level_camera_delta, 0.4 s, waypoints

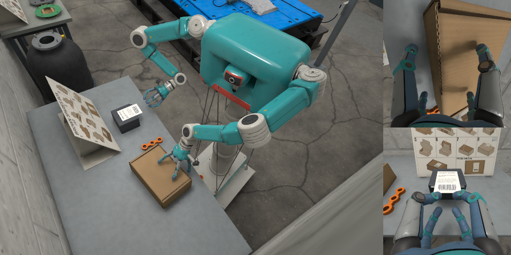R -192 1005 912, -79 33 -51, -18 67 72, 33, tips 0 -23 123, 23 0 123, 0 24 123, -23 0 123. L -31 1030 538, -35 89 -30, -1 -32 -95, 126, tips 0 73 123, 73 0 123, 0 -72 123, -73 0 123. Base. Camera 1953, 4 80 60, 100 -5 0

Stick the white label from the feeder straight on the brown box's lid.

R500503502500499500500t500500500i500500500m500500499r500500500 L500500499t500499500i500500500m500500500r501500500 B500500500
